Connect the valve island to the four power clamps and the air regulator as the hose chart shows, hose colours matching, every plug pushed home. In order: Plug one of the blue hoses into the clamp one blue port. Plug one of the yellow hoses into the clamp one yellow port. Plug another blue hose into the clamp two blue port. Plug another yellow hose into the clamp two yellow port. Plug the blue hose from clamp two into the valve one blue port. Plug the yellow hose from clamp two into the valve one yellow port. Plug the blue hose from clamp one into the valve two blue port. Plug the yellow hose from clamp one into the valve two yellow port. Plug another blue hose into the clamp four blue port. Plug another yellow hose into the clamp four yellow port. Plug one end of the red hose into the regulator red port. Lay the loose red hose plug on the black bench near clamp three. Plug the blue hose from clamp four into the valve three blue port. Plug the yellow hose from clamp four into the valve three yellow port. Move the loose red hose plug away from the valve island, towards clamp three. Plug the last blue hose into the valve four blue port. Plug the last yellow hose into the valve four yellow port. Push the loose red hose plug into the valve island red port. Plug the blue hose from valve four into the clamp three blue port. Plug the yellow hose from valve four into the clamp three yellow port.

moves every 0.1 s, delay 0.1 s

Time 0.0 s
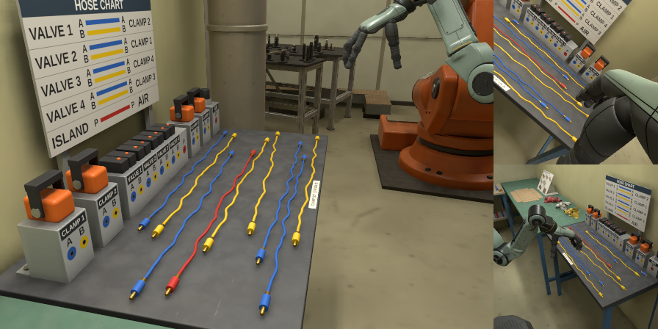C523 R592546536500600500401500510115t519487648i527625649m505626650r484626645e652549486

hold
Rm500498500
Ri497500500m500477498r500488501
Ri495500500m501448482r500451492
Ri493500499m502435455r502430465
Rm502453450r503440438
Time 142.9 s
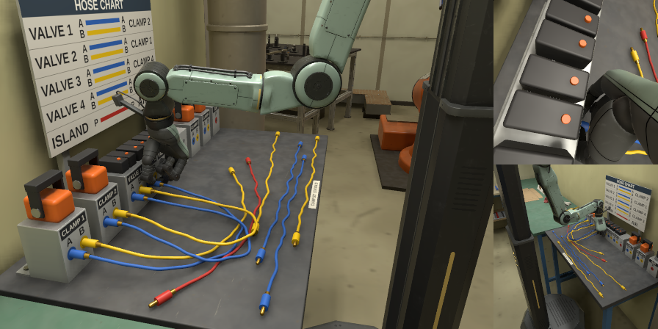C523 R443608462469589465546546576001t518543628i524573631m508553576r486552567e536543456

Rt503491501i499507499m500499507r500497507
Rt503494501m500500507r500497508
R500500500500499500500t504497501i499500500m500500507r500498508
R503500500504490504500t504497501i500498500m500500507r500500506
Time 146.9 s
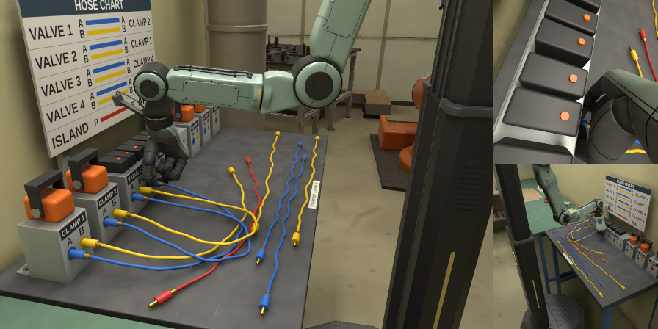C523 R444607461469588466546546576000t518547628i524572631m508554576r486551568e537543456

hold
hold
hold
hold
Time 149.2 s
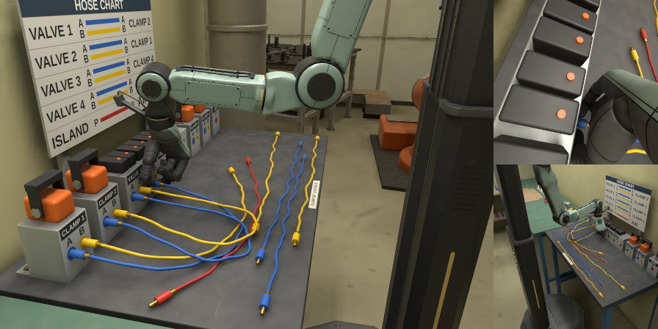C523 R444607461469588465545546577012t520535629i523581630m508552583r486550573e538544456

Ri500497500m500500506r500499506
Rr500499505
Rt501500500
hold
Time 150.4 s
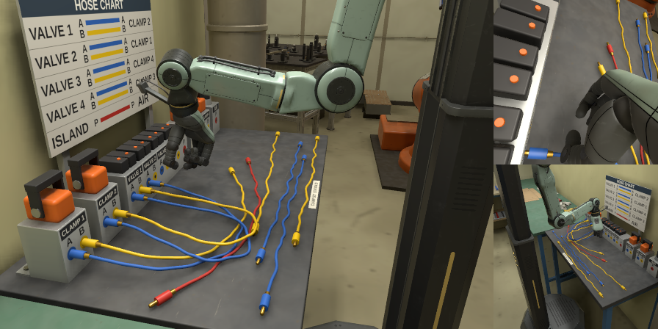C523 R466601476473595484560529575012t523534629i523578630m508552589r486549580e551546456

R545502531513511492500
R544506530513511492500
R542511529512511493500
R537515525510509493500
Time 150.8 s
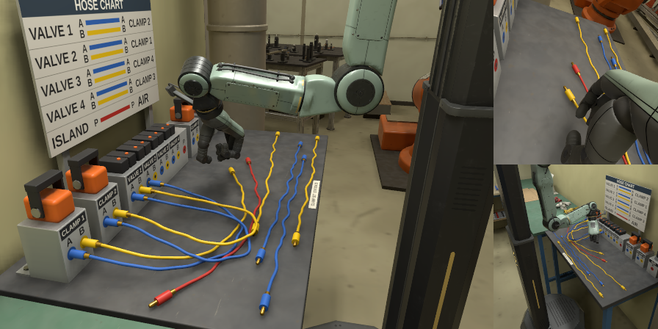C523 R486604490482598505573510567012t522534629i523578630m508552589r486549580e561547456

R531516521508507494500
R523514517506505496500
R517512512504504497500
R509506506503502498500
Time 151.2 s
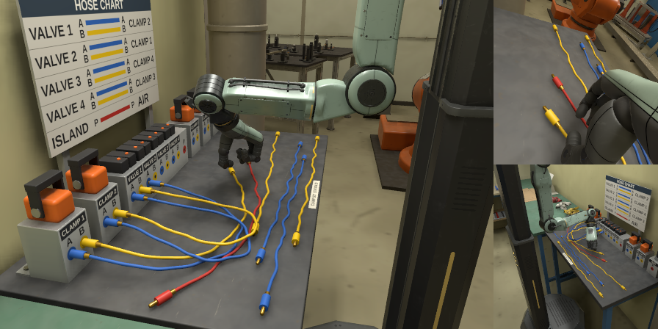C523 R495610496489599513578501562012t522534629i523578630m508552589r486549580e565547456

hold
hold
R499500499
R494496495499498501500
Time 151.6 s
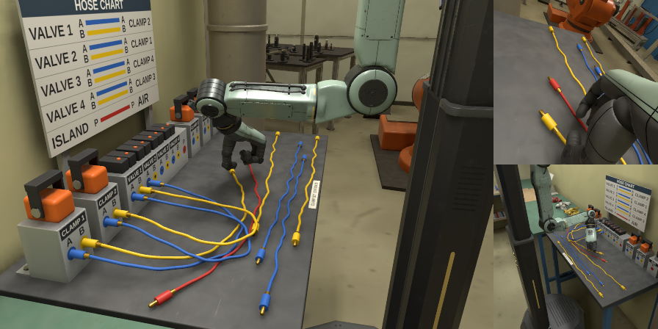C523 R495610496489598514578500562012t522534629i523578630m508552589r486549580e565547456

R487491490497495502500
R480487486496492504500
R475485482495490505500
R470486477493487506500
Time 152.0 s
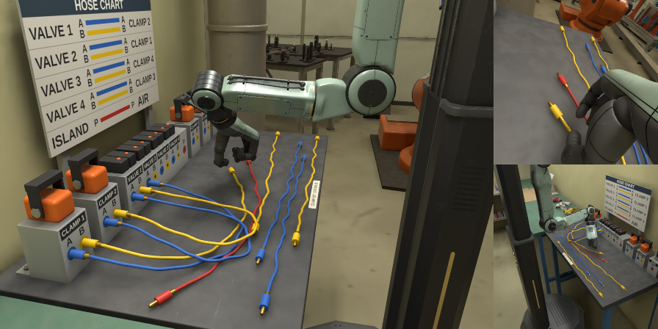C523 R487605490483598507571507570012t522534629i523578630m508552589r486549580e564547456

R465488473492484508500
R462492471490482508500
R462497471489481508500
R462500472490482508500
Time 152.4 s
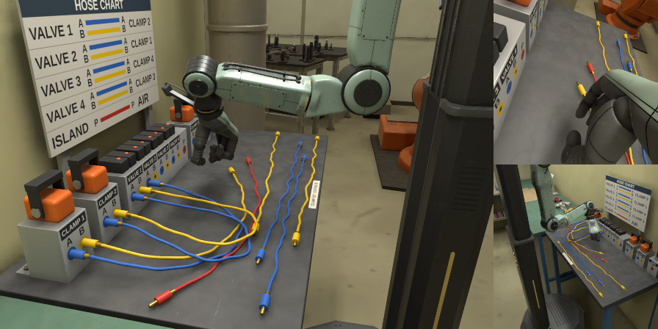C523 R470601477472595487548525584012t522534629i523578630m508552589r486549580e560547456

R464501473490483507500
R470501477491486505500
R475501482493489504500
R482502487495492503500
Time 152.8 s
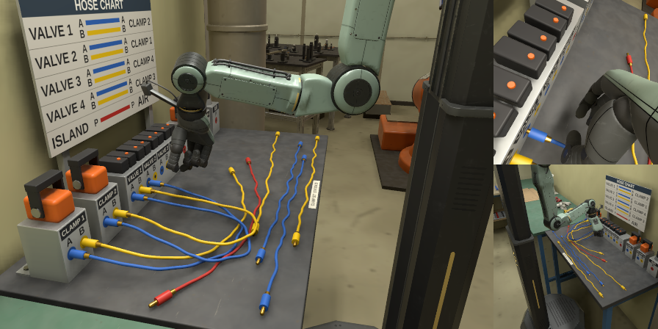C523 R456601465470590469527539588012t522534629i523578630m508552589r486549580e555546456

R487501491496495502500
hold
R499500500499499501500
R500500500
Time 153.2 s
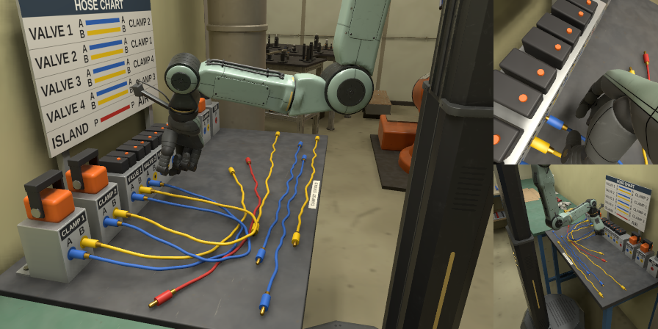C523 R453602463470589464521542588012t522534629i523578630m508552589r486549580e553546456

hold
R499501500
R494505501
R489509501
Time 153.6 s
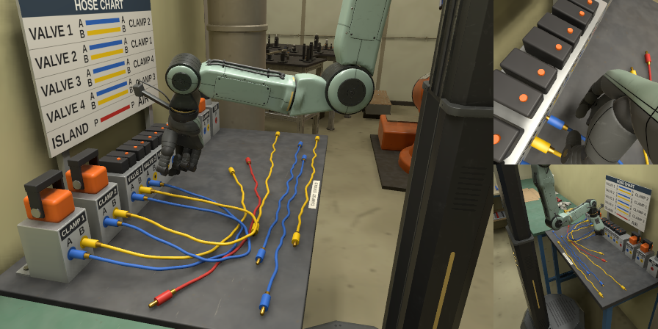C523 R451602463470588464521543588012t522534629i523578630m508552589r486549580e552546456

R488511499
R490512497
R493511497
R495508497
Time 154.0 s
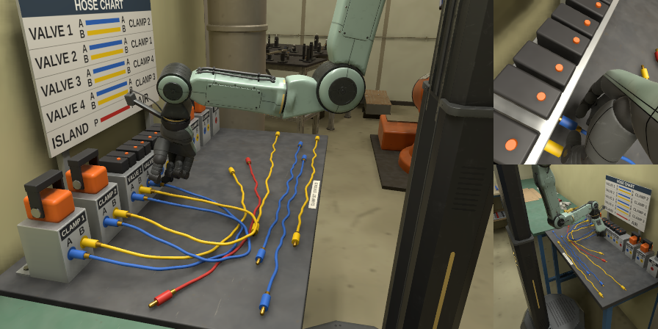C523 R447608462470589464521543588012t522534629i523578630m508552589r486549580e548546456

R498505498
hold
hold
Rt500502500i500498500
Rt500505500i500495500
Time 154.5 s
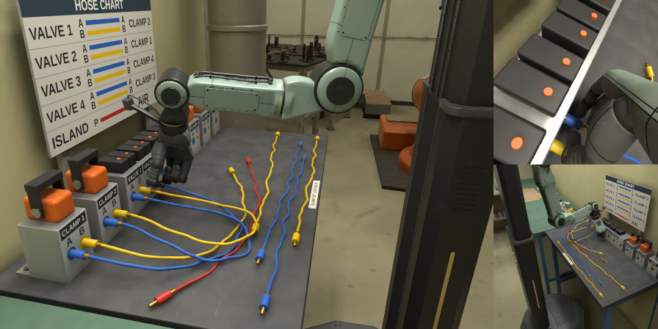C523 R446609461470588464521543588011t522535629i523578630m508552589r486549580e547546456

hold
Ri500495500
Ri500495500
Rt500501500i500495500
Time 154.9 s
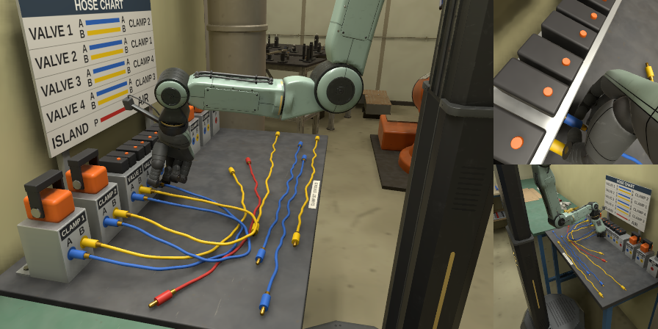C523 R446609461470588464521543588004t522539629i524572631m508552589r486549580e547546456

Rt500502500i500498500
Rt500499500
Rt501507496i502492495m500500499r500500498
Rt502516491i503483490m500500496r500500496
Rt503522487i504479486
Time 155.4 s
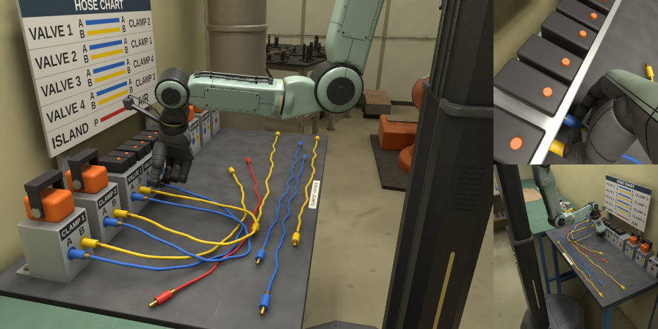C523 R447609461470589464521543588001t522541628i527569630m508552588r486549578e547546456

R499499500t503520489i502480487m500500496r500500496
Rt502520489i499479487m500500496r500500497
Rt503520490m500500496r500500497
Rm500500496r500501497
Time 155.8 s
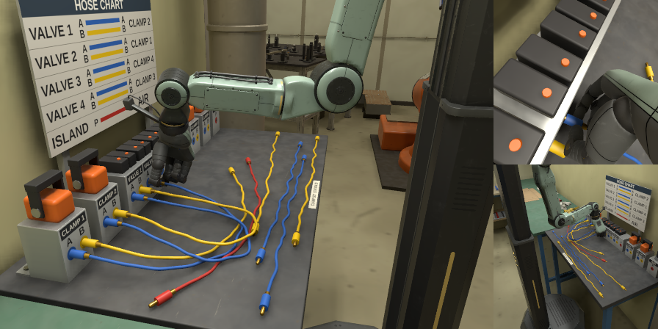C523 R446609462470588464521543588000t521542627i525569630m508552582r487549573e547546456

R499499500500500500500m500500496r500501497
R497499500499504498500
R494499501498508497500t504520489m500500497r500501497
R491499501497509496500
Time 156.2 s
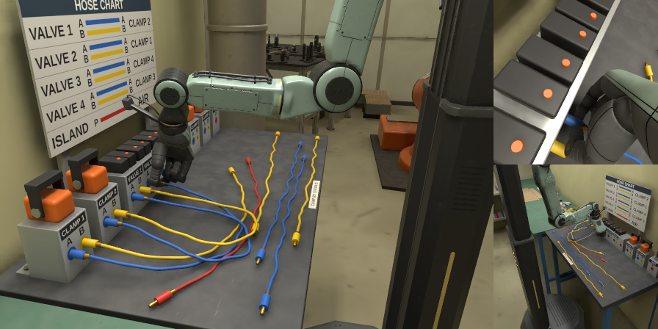C523 R446609462470589465528544586000t520543627i525569630m508552578r486550570e544545456

R489498502497509496500t506520489m500501498r500501498
R488498502497509497500
R486498502497509497500
R484497503498507497500
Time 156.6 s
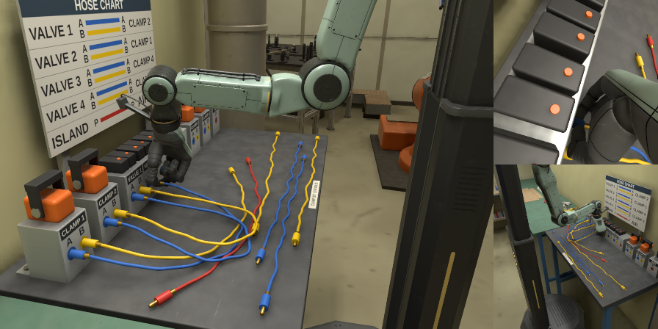C523 R445609462470589465541545579000t518543626i525569630m508553576r486551568e538544456

R486498503498504498500
R486497503
R487497503500500500500
hold
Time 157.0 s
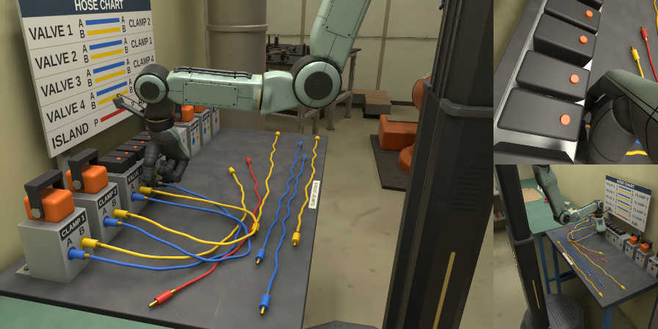C523 R444609462470589465546546576000t516544626i525569630m508553576r486551568e535543456

hold
R496499501
R504500499
R504500499
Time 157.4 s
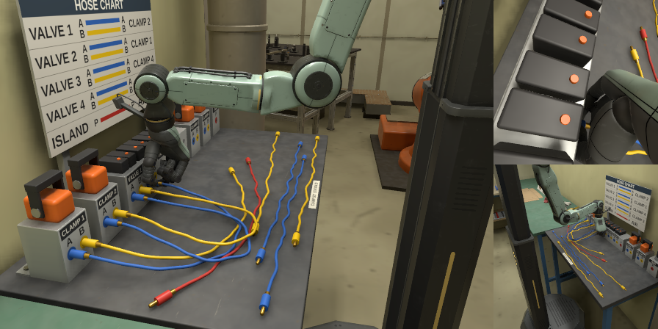C523 R444609462470589465546546576000t517543626i525569630m508553576r486551568e537543456

hold
Rt507520489m500501499r500501499
hold
hold
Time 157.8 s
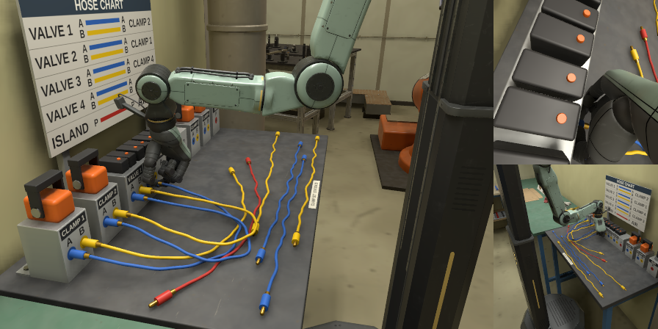C523 R444609462470589465546546576000t518543627i525568630m508554576r486552567e537543456

R500500500500500500500
hold
hold
hold
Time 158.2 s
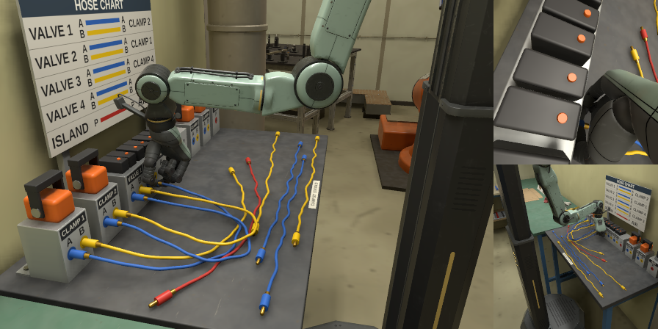C523 R444609462470589464546546576000t518543627i525568630m508554575r486552567e537543456

R500500500
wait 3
Rt505517491i503482489
Rt502507497i501492496
Rt500499500i500499500
Ri499500500
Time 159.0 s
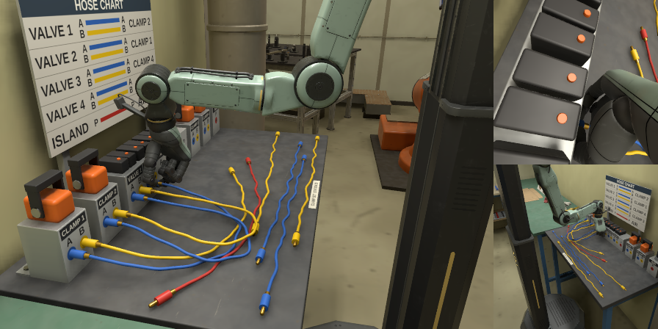C523 R444609462470589465546546576001t517542627i525569630m508554575r486552567e537543456

Rt501500500i500501500
Rt501500500
Rt501498499i500502499
Rt501494500i499507499m500499503r500499502
Rt504492503i499509500m500498508r500497507
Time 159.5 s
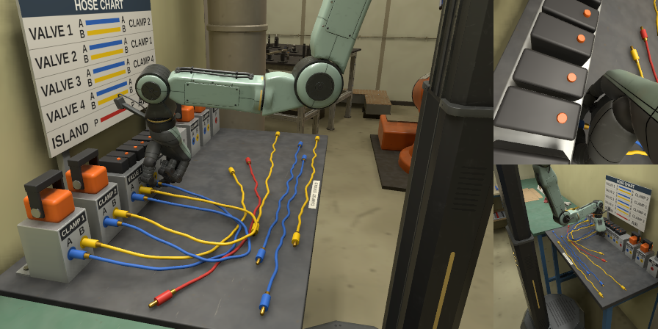C523 R444609462470589465546546576006t518538626i524573630m508554576r486552568e537543456

Rt504495502m500498509r500497508
Rt503499501i499502501m500499509r500498508
Rt501501500m500500506r500499506
Rm500501504r500500504
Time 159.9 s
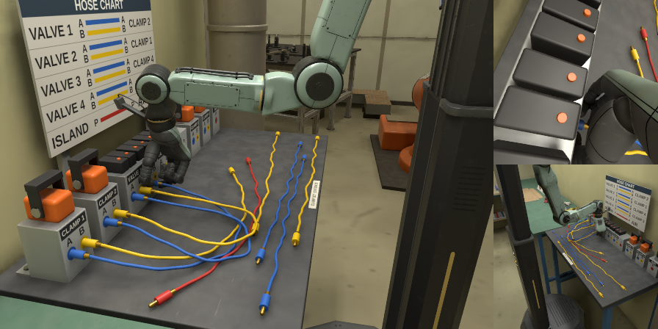C523 R444609462470589465546546576012t522534628i523579631m508552587r487548577e537543456

Ri500499500
Rm500500501
R500499500
R506493502
R513485505500501500500
